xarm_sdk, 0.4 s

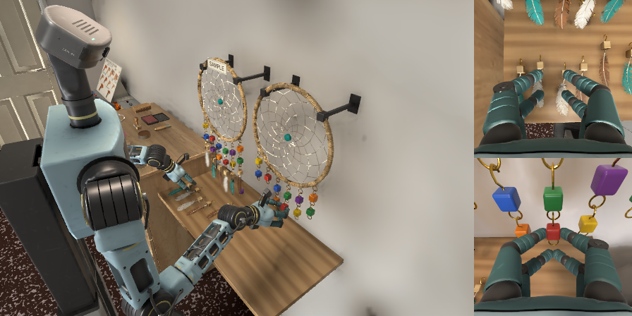R 551 -121 187, 89 17 -42, 19 -98 0, 15, tips 18 -15 131, 19 16 131, -19 6 127, -19 -6 127. L 348 286 98, 53 10 -84, 15 -99 -2, 29, tips 19 23 131, 19 -23 131, -19 -22 131, -19 22 131. Base. Camera 100 -715 874, 37 76 -54, 90 -44 -1
right.set_servo_cartesian([551.2, -121.0, 186.7, -179.5, -65.1, 10.3])
right.set_gripper_position(112)
right.move_thumb(18.4, -14.8, 130.6)
right.move_index(18.6, 16.2, 130.6)
right.move_middle(-18.6, 6.4, 127.3)
right.move_ring(-18.6, -6.4, 127.4)
left.set_servo_cartesian([348.3, 286.2, 98.2, -178.9, -32.6, 8.2])
left.set_gripper_position(219)
left.move_thumb(18.6, 22.5, 131.2)
left.move_index(18.6, -22.5, 131.3)
left.move_middle(-18.6, -22.5, 131.3)
left.move_ring(-18.6, 22.3, 131.3)
base.move(0.0, 0.0, 0.0)

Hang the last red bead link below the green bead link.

right.set_servo_cartesian([554.6, -119.9, 176.4, -179.5, -65.1, 10.3])
right.set_gripper_position(0)
right.move_thumb(18.4, -5.6, 127.5)
right.move_index(18.6, 1.3, 124.6)
right.move_middle(-18.6, 3.1, 125.6)
right.move_ring(-18.6, -3.4, 126.0)
left.set_servo_cartesian([348.1, 286.1, 98.3, -178.8, -32.6, 8.2])
left.set_gripper_position(222)
left.move_thumb(18.6, 22.5, 131.8)
left.move_index(18.6, -22.9, 131.3)
left.move_middle(-18.6, -22.9, 131.4)
left.move_ring(-18.6, 22.6, 131.3)
base.move(0.1, -0.1, 0.0)
